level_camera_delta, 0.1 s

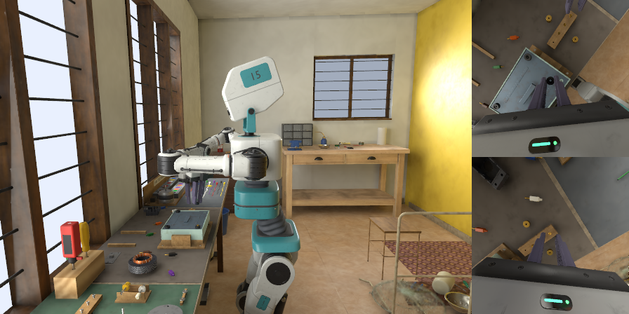R -256 506 1681, 0 100 -1, 74 0 68, 27. L -195 439 1461, -14 98 16, 75 0 66, 20. Base. Camera 576, 0 15 99, 100 2 0

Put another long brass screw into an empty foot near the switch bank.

R499504500500500500500 L525496510500498499480 B500500500
